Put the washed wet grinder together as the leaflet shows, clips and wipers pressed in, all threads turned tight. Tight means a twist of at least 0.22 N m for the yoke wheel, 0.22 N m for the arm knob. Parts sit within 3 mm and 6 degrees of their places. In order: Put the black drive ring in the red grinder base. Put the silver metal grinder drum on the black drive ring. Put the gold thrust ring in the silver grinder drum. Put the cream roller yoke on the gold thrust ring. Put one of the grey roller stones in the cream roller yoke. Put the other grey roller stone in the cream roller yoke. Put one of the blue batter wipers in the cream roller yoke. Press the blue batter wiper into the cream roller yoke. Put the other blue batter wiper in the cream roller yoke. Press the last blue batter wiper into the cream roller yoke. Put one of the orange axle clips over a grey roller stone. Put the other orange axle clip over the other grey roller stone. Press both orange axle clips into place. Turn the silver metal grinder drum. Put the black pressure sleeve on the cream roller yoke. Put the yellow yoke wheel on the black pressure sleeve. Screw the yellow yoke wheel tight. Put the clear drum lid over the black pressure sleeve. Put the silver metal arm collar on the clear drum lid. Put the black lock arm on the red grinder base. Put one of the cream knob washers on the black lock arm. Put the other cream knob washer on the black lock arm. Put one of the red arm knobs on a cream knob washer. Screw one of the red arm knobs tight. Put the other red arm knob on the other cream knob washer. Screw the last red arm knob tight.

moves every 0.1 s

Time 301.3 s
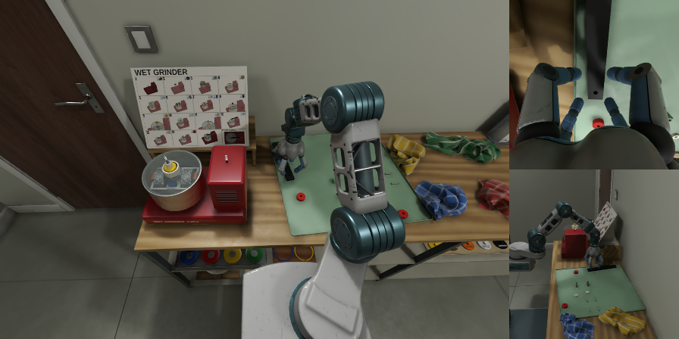C552 R535681392499600500585500447065t500458658i543500658m500542658r457500657e548568339

R502500501
hold
hold
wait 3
R500506502499501499500e500506503
R500511503
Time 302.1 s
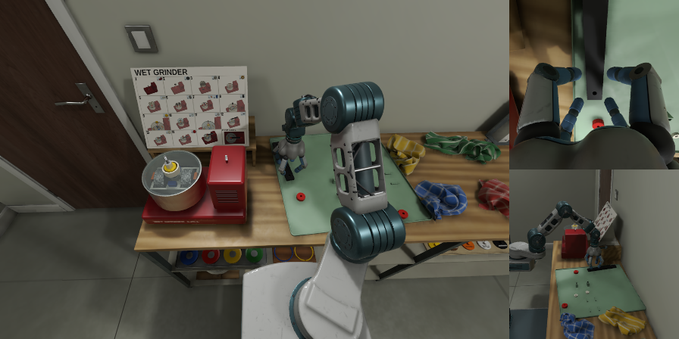C552 R535682392500600500584500446065t500458658i543500658m500542658r457500657e548569339

R500514503500501500500
R500513501
R500511500
R500509500
hold
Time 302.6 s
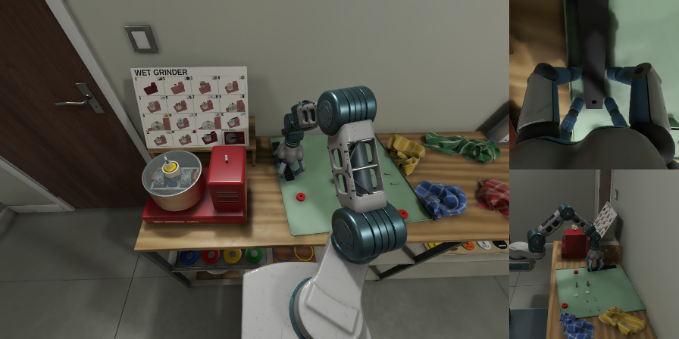C552 R535688393500600500584500445065t500458658i543500658m500542658r457500657e547573342

hold
R503500501
R506500501
R508500502
R508500502
